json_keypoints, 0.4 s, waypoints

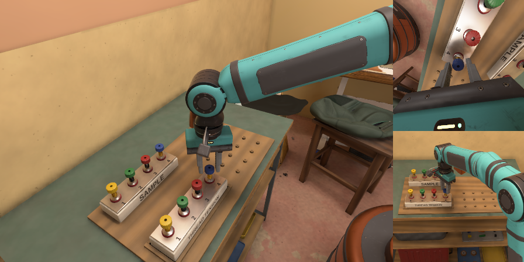R 768 92 822, 0 0 -100, 93 38 0, 35. Camera 646 530 1279, 27 -76 -59, -95 -30 -4
{"arm": {"points": [768.4, 92.1, 941.7, 742.5, 81.4, 821.8, 793.5, 102.2, 821.6]}}

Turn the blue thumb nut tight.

{"arm": {"points": [768.2, 91.4, 941.7, 765.3, 64.1, 821.7, 770.8, 118.9, 821.7]}}
